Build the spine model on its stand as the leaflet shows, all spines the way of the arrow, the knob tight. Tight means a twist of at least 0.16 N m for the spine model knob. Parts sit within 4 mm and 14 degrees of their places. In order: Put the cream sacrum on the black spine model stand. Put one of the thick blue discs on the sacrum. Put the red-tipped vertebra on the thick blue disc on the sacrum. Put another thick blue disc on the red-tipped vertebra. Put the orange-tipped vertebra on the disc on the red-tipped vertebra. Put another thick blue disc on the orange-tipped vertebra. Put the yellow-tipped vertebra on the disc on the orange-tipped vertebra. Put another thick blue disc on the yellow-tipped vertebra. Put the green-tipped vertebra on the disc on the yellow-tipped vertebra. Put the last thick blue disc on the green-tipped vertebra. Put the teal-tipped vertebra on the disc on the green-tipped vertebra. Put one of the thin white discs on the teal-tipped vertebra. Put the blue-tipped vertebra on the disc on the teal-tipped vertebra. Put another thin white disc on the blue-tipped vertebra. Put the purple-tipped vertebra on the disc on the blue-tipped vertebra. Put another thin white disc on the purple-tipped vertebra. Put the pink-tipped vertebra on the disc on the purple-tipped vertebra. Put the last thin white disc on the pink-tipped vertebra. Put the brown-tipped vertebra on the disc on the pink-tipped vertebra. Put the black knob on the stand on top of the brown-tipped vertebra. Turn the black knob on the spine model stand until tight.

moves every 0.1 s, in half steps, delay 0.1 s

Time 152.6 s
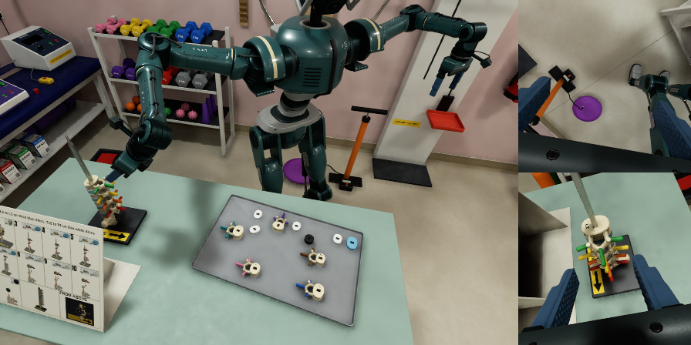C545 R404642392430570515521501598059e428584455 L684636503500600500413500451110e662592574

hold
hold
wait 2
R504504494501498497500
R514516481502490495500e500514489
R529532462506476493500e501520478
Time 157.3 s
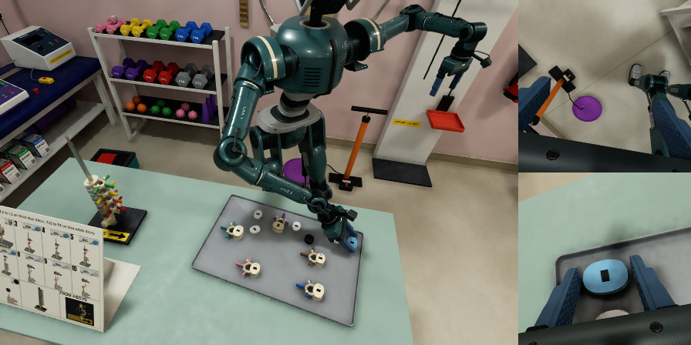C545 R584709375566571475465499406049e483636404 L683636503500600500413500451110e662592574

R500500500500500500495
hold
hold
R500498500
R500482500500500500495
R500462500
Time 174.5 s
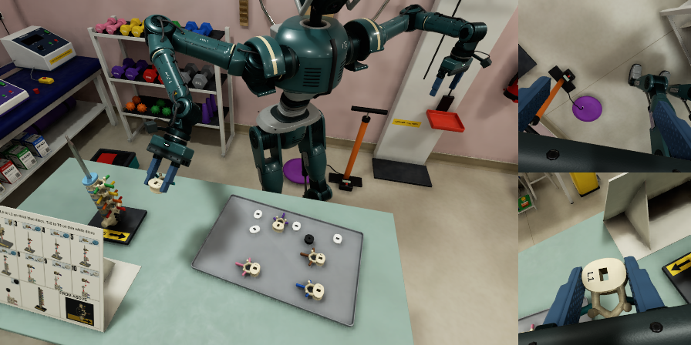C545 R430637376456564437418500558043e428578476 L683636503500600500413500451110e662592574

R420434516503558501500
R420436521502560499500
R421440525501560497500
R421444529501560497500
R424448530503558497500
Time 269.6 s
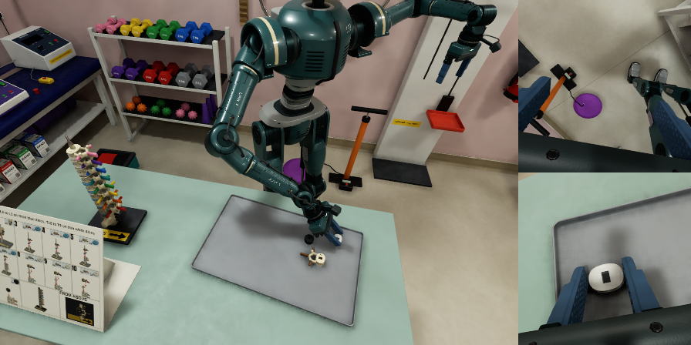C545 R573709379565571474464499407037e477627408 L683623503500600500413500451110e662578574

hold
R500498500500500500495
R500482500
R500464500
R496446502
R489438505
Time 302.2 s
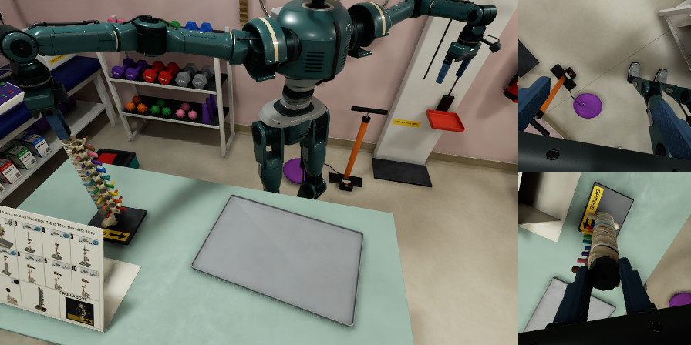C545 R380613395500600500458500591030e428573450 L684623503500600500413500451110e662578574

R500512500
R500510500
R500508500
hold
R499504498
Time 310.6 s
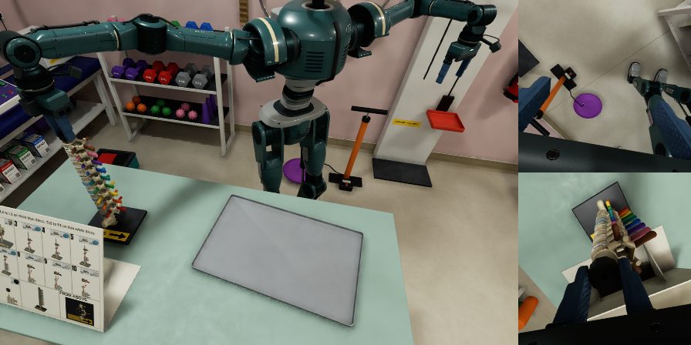C545 R380615395500600499577500436030e428572452 L683623503500600500413500451110e662578574

R502500499500622500500
R502500499500622500500
R502500499500622500500
R501500497500620500500e503490497
R501500497500622500500
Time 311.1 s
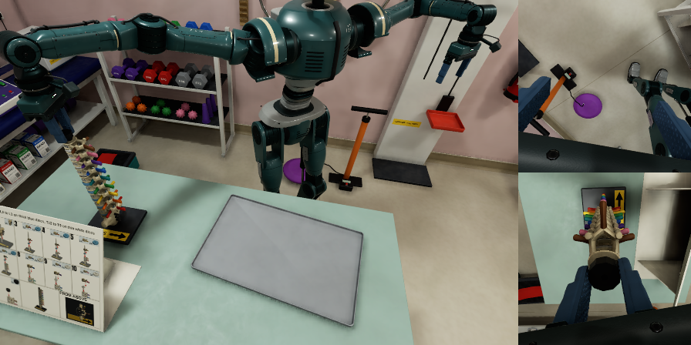C545 R380615395499600500478500402030e429571452 L683623503500600500413500451110e662578574

R501500497500622500500
R501500497500622500500
R501500497500622500500
R501500497499594498500
R501500497500548500500
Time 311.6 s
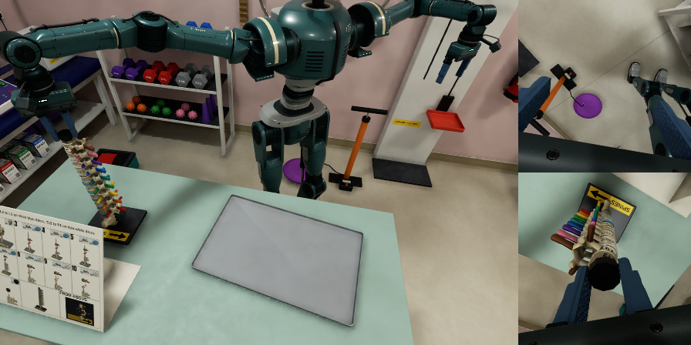C545 R380615395499600500404499473030e429570451 L683623503500600500413500451110e662578574

hold
hold
hold
R501500497499500498515
R501500497499500498511
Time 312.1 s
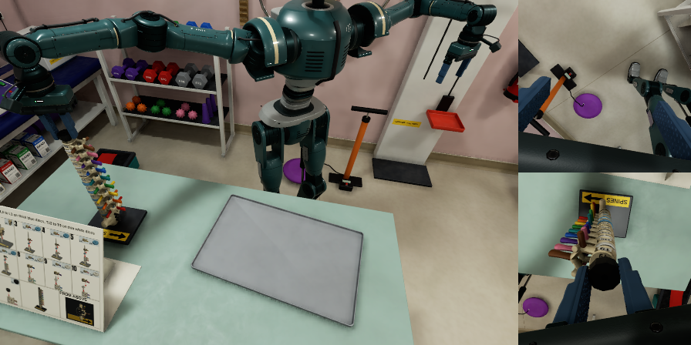C545 R380615395500600500401500486033e429570451 L683623503500600500413500451110e662578574

R499500498500498500500
hold
R501498502500474500500
R501500502500428500500
R500500500500392500500e501498502
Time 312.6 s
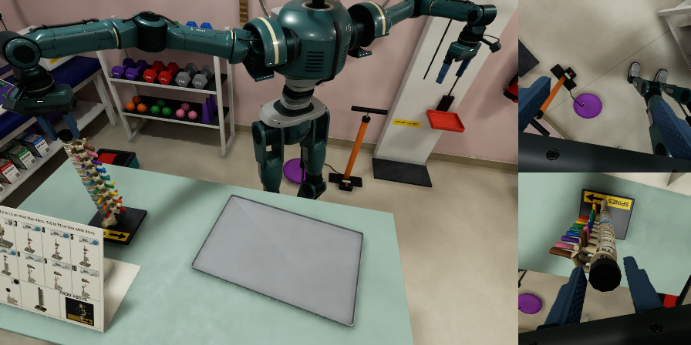C545 R380615395500600500407500463041e429570451 L683623503500600500413500451110e662578574

R500500500500380500500
R500500500500378500500
R500500500500378500500
R500500500500378500500
R500500500500378500500
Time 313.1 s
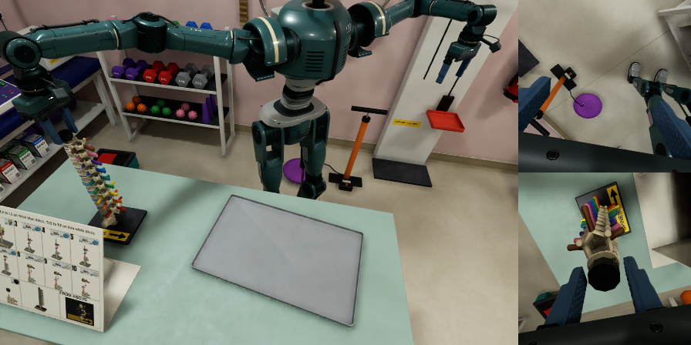C545 R380615395500600500491500400041e428571451 L683623503500600500413500451110e662578574

R500500500500380500500
R500500500500378500500
R500500500500378500500
R500500500500380500500
R500500500500380500500e502498499
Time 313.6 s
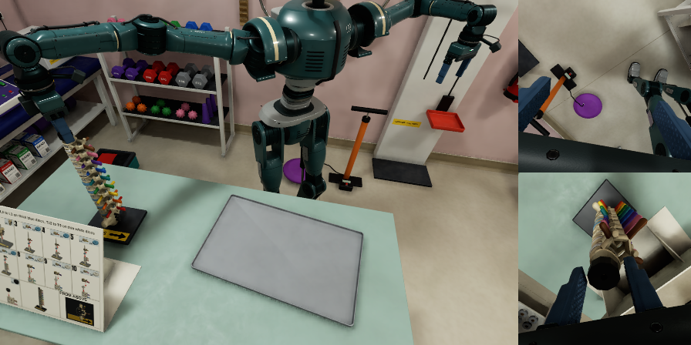C545 R380615395500600499584500446041e428572452 L683623503500600500413500451110e662578574

R500502500500378500500
R501500502501378502500
R500500500500378500500
R498500501500378500500
R500500500500378500500
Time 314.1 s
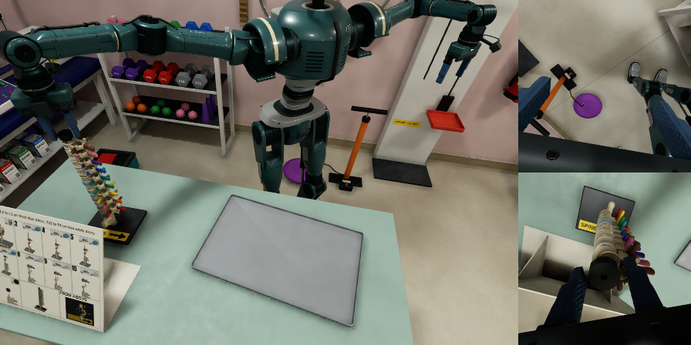C545 R380615395500600500586500551041e428573451 L683623503500600500413500451110e662578574

R500500500500378500500
R500500500500378500500
R500500500501406502500
R500500500500452500500
hold
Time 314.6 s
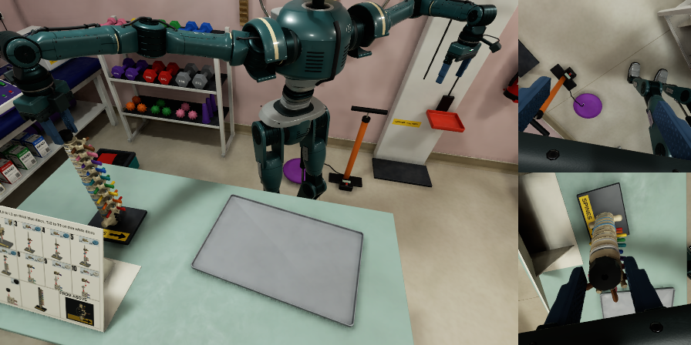C545 R380615395500600500518500598041e428574451 L683623503500600500413500451110e662578574

hold
hold
R500500500501500502495
hold
R500500500500500500495
hold
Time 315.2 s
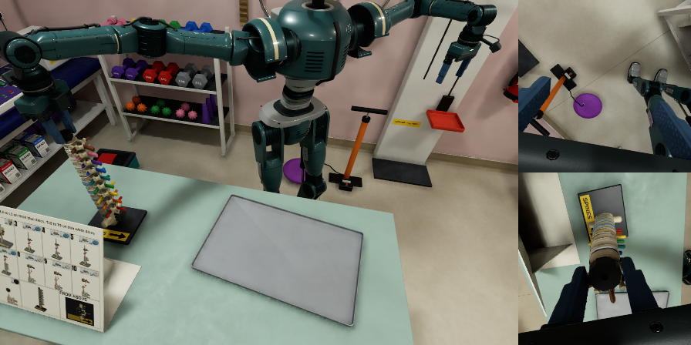C545 R380615395499600500516500599032e428574451 L683623503500600500413500451110e662578574

R500500500500500500495
hold
R500500500500500500495
hold
R500500500500526500500e501494502
R500500500500572500500
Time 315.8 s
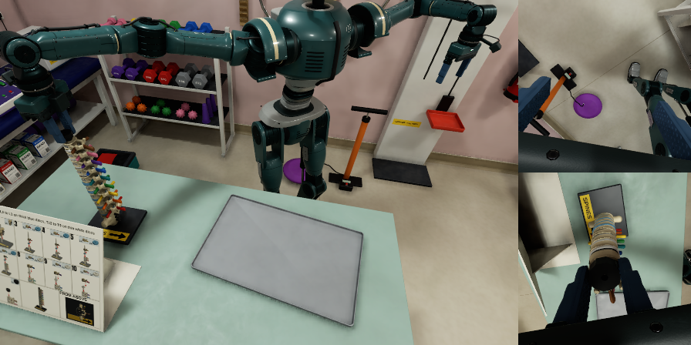C545 R380615395500600500518500598030e428574451 L683623503500600500413500451110e662578574

R500500500500608500500
R500500500500620500500
R500500500500622500500
R500500500500622500500e503492501
R500500500500622500500
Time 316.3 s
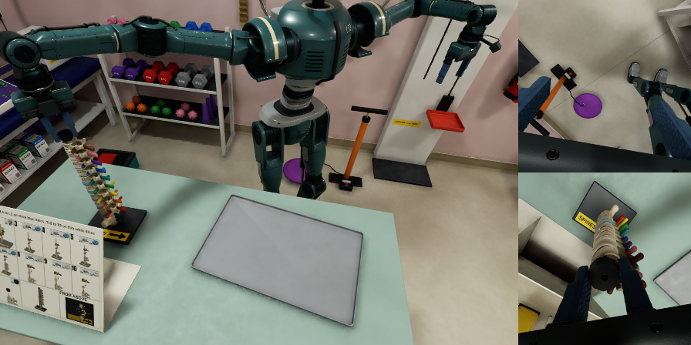C545 R380615395500600500592500540030e428573451 L683623503500600500413500451110e662578574

R502500499500622500500
R502500499500622500500
R502500499500622500500
R502500499500622500500
R502500499500622500500
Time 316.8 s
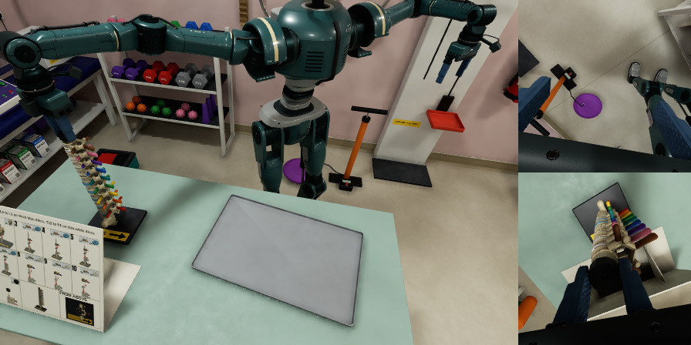C545 R380615395500600500577500436030e428572452 L683623503500600500413500451110e662578574

R502500499500620500500e502490499
R502500499500622500500
R502500499500622500500
R502500499500622500500
R502500499500622500500
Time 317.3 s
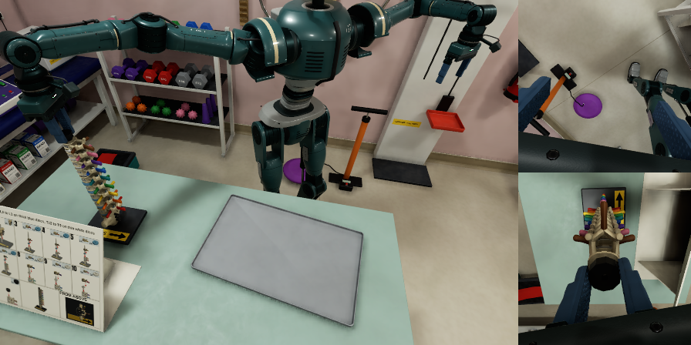C545 R380615395500600500478499402030e429570452 L683623503500600500413500451110e662578574

R502500499500620500500
R499500498500622500500
R499500498500622500500
R500500500500596500500
R500500500500548500500e502490499
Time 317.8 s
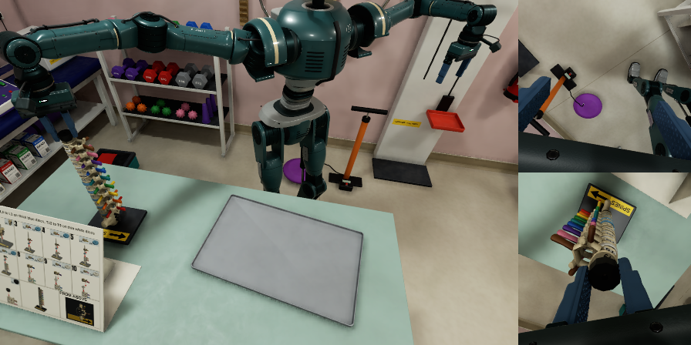C545 R380615395499600500404499473030e429570451 L684623503500600500413500451110e662578574

hold
hold
hold
R499498498500500500514
R499498498500500500511
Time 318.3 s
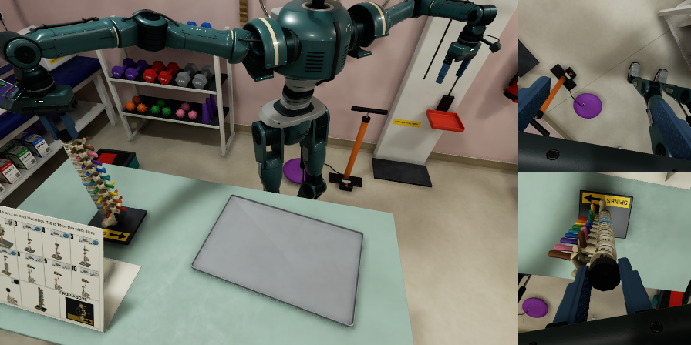C545 R380615395499600500401499485031e429569451 L683623503500600500413500451110e662578574

R502500499
hold
R500500500500474500500
R498500501500428500500
R500500500500392500500
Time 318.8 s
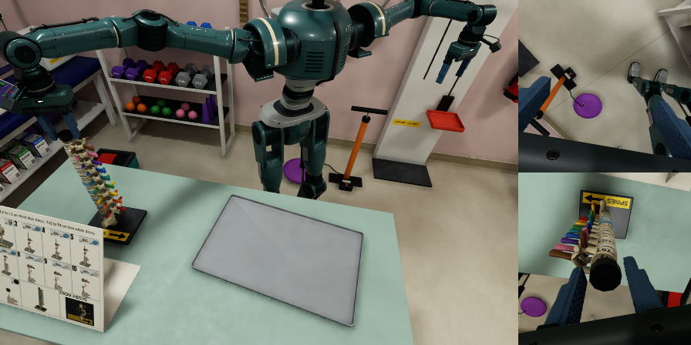C545 R380615395499600500404499472041e429569451 L683623503500600500413500451110e662578574

R500500500500380500500
R502500499500378500500
R500500500500378500500
R500500500500378500500
R500500500500380500500
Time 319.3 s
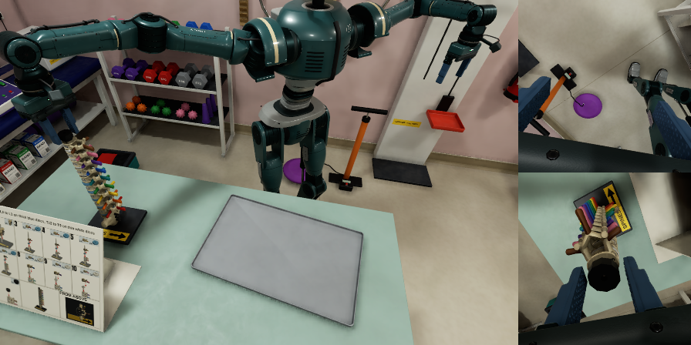C545 R380615395500600499480499402041e428571452 L683623503500600500413500451110e662578574

R500500500500380500500e500498500
R501500502500378500500
R499500503500378500500
R500500500500378500500
R500500500501378502500
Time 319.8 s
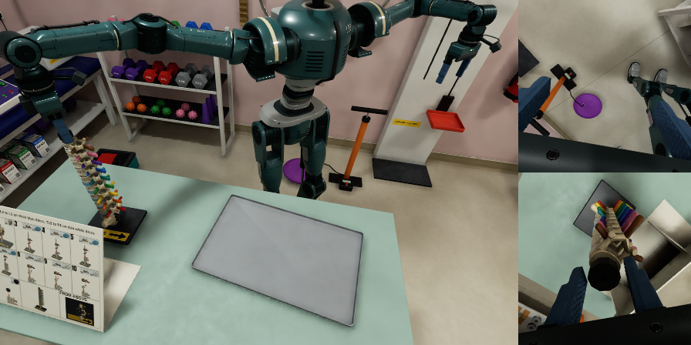C545 R380615395500600499570499429041e428572452 L684623503500600500413500451110e662578574

R500500500501378502500
R500500500500378500500
R500500500500378500500
R500500500500378500500
R500500500501380502500
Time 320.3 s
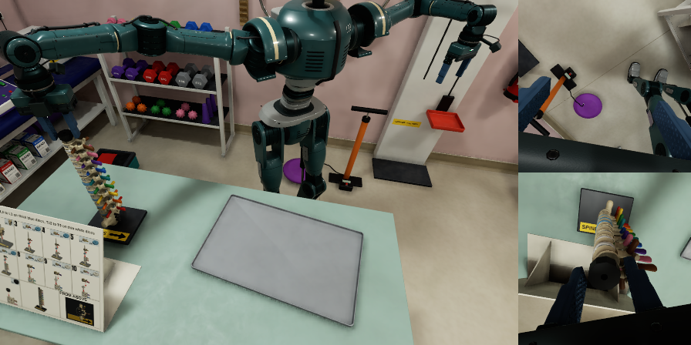C545 R380615395500600499591500542041e428573452 L683623503500600500413500451110e662578574

R500500500501380502500e499498498
R500500500500380500500
R500500500500404500500
R499500498500452500500
hold
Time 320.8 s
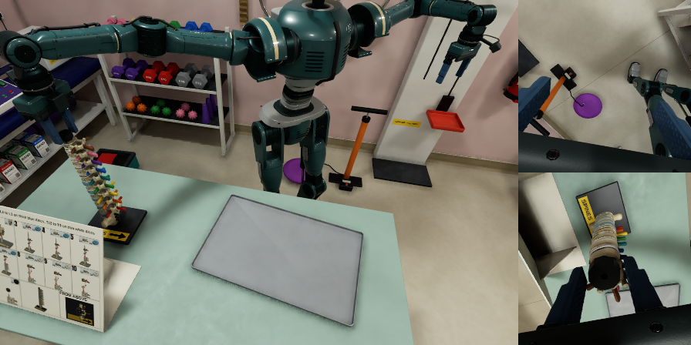C545 R380615395500600500518500598041e428574451 L683623503500600500413500451110e662578574

R500500500
R501500502500500500500
hold
R500500500
R499500498500500500495
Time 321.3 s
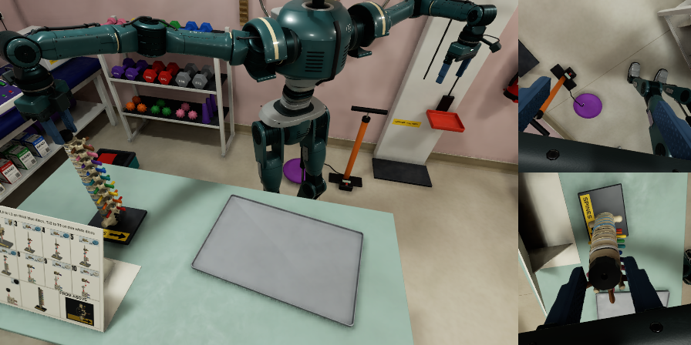C545 R380615395500600500516500599041e428574452 L683623503500600500413500451110e662578574

hold
R500500500500500500495
R501500502500500500495
R500500500500500500495
R500500500500500500495
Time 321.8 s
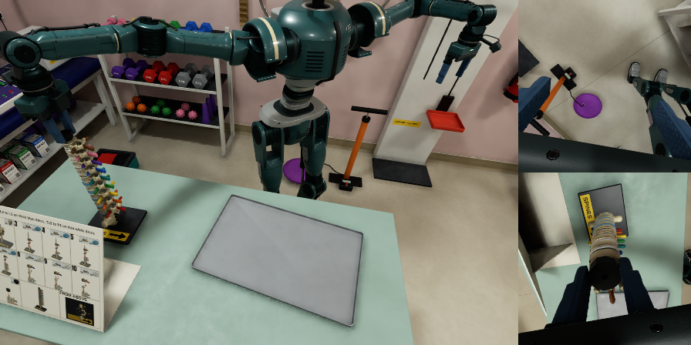C545 R380615395500600500516500599031e428574451 L683623503500600500413500451110e662578574

hold
hold
R500500500500526500500
R500500500500574500500
R500500500500608500500
R500500500500618500505e502490499
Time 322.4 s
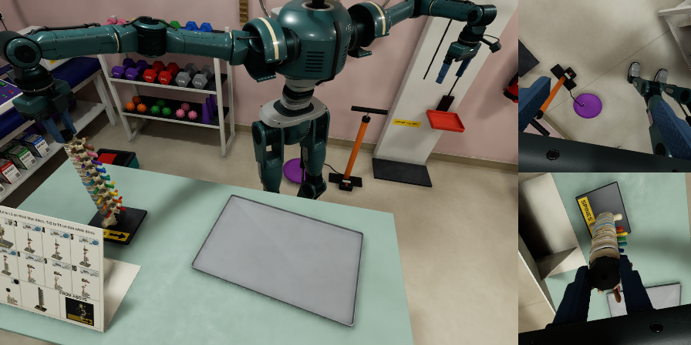C545 R380615395500600500539500592030e428574451 L683623503500600500413500451110e662578574

R500500500500622500500
R500500500500622500500
R500500500500622500500
R500500500500622500500
R502500499500622500500
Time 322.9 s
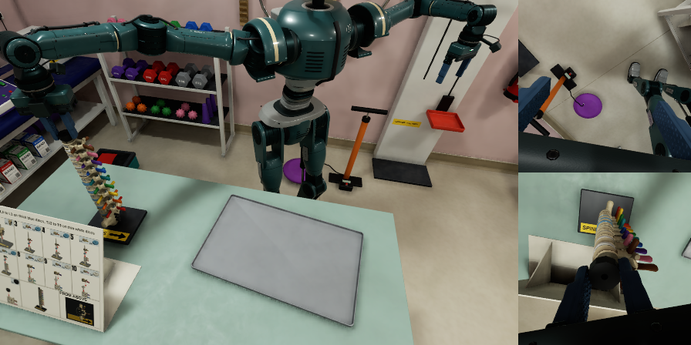C545 R380615395500600500600500497030e428572451 L683623503500600500413500451110e662578574

R502500499500622500500
R502500499500620500500
R502500499500622500500
R502500499500622500500e503490501
R502500499500622500500
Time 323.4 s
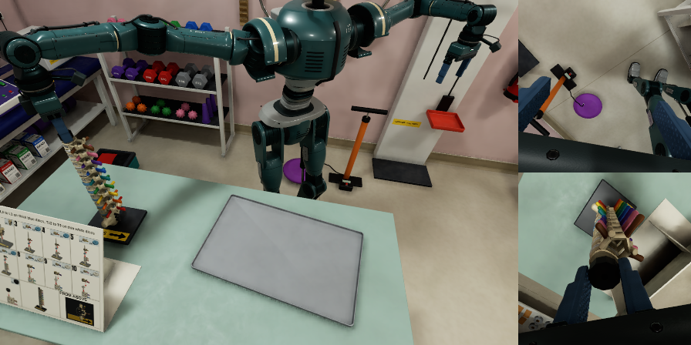C545 R380615395500600500553500415030e428572451 L683623503500600500413500451110e662578574

R502500499500622500500
R502500499500620500500
R502500499500620500500
R502500499500622500500
R502500499500622500500
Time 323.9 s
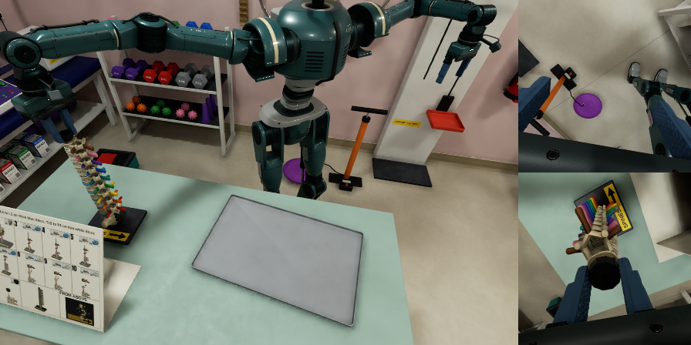C545 R380615395500600500439500421030e429571451 L683623503500600500413500451110e662578574

R501500497500622500500e504490498
R501500497500596500500
R501500497500548500500
hold
hold
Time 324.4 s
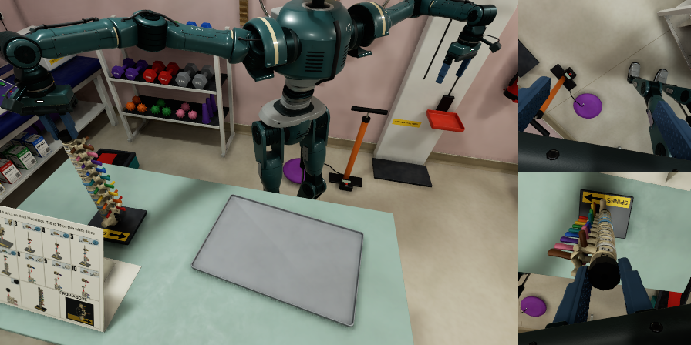C545 R380615395500600500401500485030e429569451 L683623503500600500413500451110e662578574

R501500497500500500514
R501500497500500500511
R500500500
hold
R498500501500492500500
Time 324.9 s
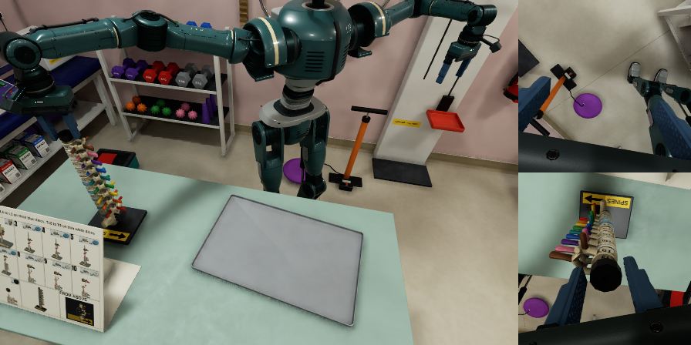C545 R380615395500600500401500485041e429569451 L683623503500600500413500451110e662578574

R500500500500452500500
R502500499500410500500
R500500500500390500500
R500500500500386500500
R500500500500384500500
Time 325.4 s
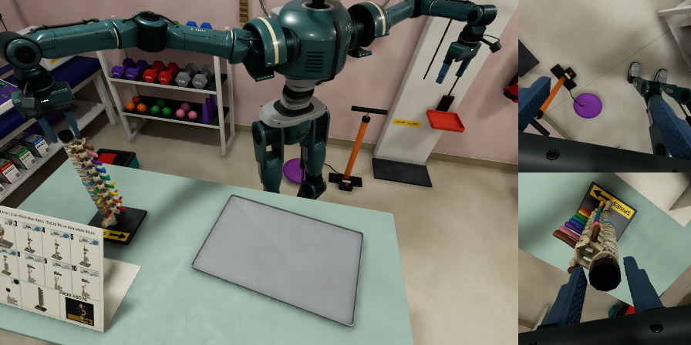C545 R380615395500600500429499430041e429570451 L683623503500600500413500451110e662578574

R500500500500384500500
R500500500500384500500
R500500500500384500500
R500500500500384500500e500500500
R500500500500386500500
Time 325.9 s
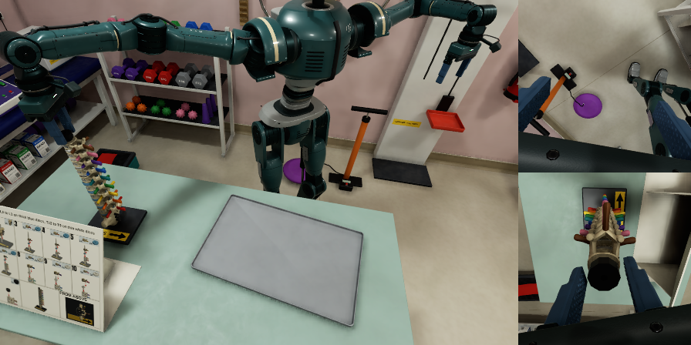C545 R380615395500600499526500403041e428572452 L683623503500600500413500451110e662578574

R501500502500386500500
R500500500500384500500
R500500500500382500500
R500500500500384500500
R500500500501384502500
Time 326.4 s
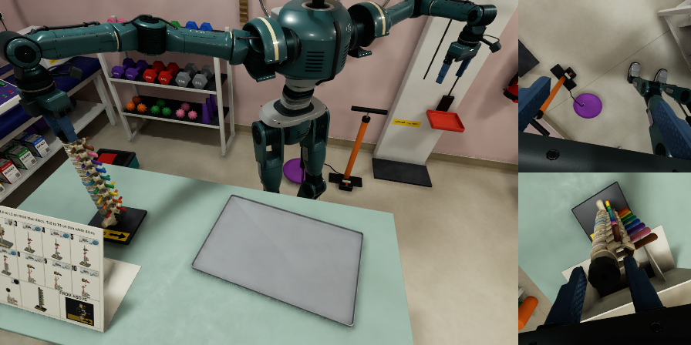C545 R380615395500600499597500474041e428573452 L683623503500600500413500451110e662578574

R500500500501386502500
R500500500500384500500e501496497
R500500500500392500500
R498500501500430500500
hold
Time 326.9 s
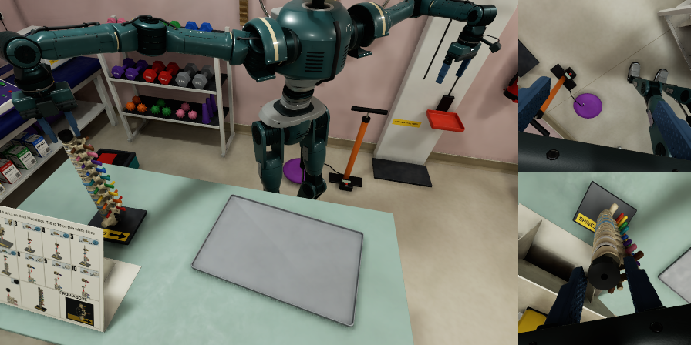C545 R380615395500600499575501566041e428573452 L683623503500600500413500451110e662578574

hold
R502500499501500502500
hold
R500500500500500500500
hold
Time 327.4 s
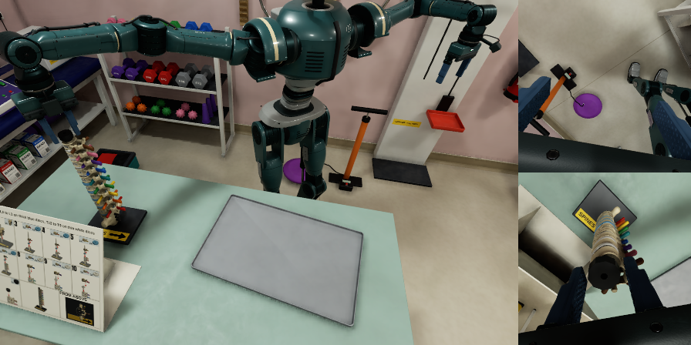C545 R380615395499600500571501570041e428573452 L683623503500600500413500451110e662578574

hold
R500500500500500500495
hold
hold
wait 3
R500500500500500500495
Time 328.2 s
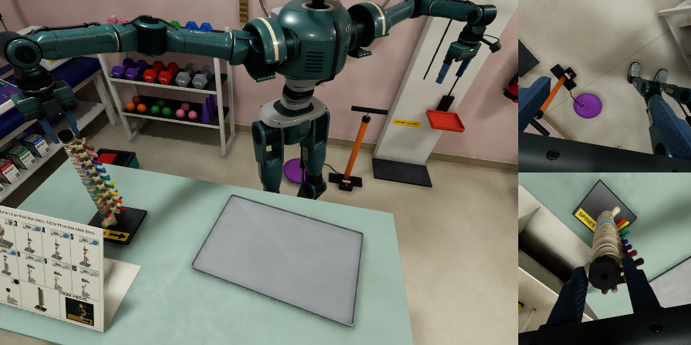C545 R380615395500600500571500570036e428573452 L683623503500600500413500451110e662578574

R500500500500500500495
R500500500500500500495
R500500500500500500495
hold
hold
R500500500500508500500
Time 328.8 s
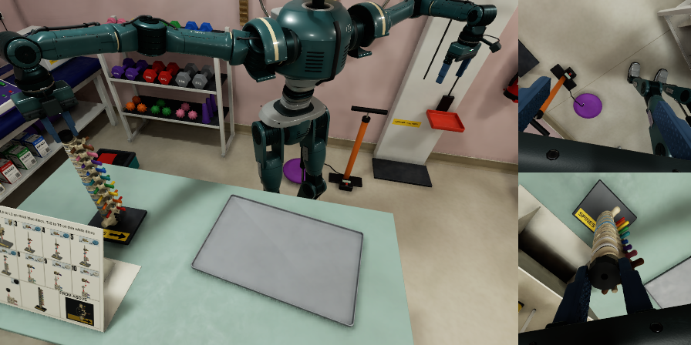C545 R380615395500600500571501570030e428573452 L683623503500600500413500451110e662578574

R500500500500546500500
R500500500500590500500
R500500500500612500505
R500500500500614500500
R500500500500616500500
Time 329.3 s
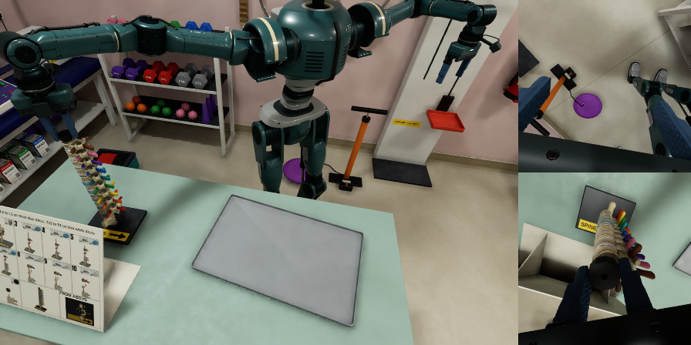C545 R380615395500600500599500515030e428573451 L683623503500600500413500451110e662578574

R500500500500616500500
R502500499500616500500e503490501
R502500499500616500500
R502500499500616500500
R502500499500616500500
